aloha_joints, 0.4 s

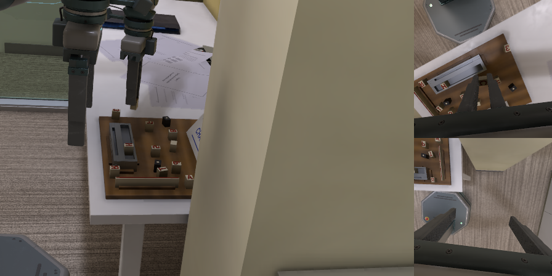R joints 11 81 -15 144 -99 95 -124, 334 -403 273, 0 0 -100, 0 -100 0, 128. L joints 81 20 -115 120 67 -71 -86, 419 46 117, 0 0 -100, 21 98 0, 20. Torso joints 813. Camera 404 -1240 686, 15 88 -45, 99 -10 13
[1.414, 0.346, -2.011, 2.103, 1.171, -1.234, -1.499, 0.15, 0.194, 1.414, -0.269, 2.516, -1.720, 1.653, -2.167, 1.00, 0.813]

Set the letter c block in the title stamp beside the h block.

[1.315, 0.249, -1.880, 2.013, 1.178, -1.350, -0.844, 0.12, 0.194, 1.413, -0.269, 2.516, -1.720, 1.653, -2.167, 1.00, 0.813]
